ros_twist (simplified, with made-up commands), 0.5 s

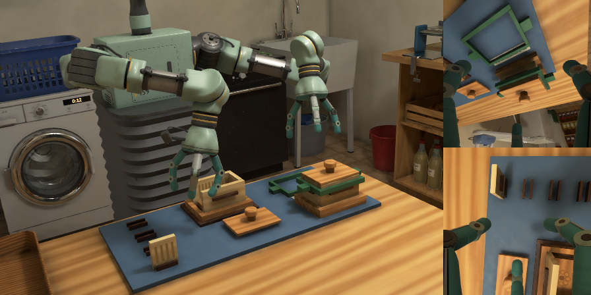R 580 -96 142, 15 -34 -93, -87 40 -28, 83, tips 0 -50 146, 43 25 147, -43 25 146. L 498 316 176, 37 -17 -91, 4 98 -17, 140, tips 0 78 147, 67 -39 147, -68 -39 147. Base. Camera 1539 -467 622, -85 40 -35, 45 89 -8

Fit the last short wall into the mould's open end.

right_twist: {linear: {x: 0.098, y: -0.136, z: -0.049}, angular: {x: -0.10, y: 0.49, z: 0.60}}
right_gripper: {position: 0.084}
right_thumb: {thumb_x: 0.000, thumb_y: 0.000, thumb_z: 0.000}
right_index: {index_x: 0.000, index_y: 0.000, index_z: 0.000}
right_middle: {middle_x: 0.000, middle_y: 0.000, middle_z: 0.000}
left_twist: {linear: {x: 0.000, y: 0.000, z: 0.000}, angular: {x: 0.00, y: 0.00, z: 0.00}}
left_gripper: {position: 0.140}
left_thumb: {thumb_x: 0.000, thumb_y: 0.000, thumb_z: 0.000}
left_index: {index_x: 0.000, index_y: 0.000, index_z: 0.000}
left_middle: {middle_x: 0.000, middle_y: 0.000, middle_z: 0.000}
cmd_vel: {linear: {x: 0.000, y: 0.000}, angular: {z: 0.000}}
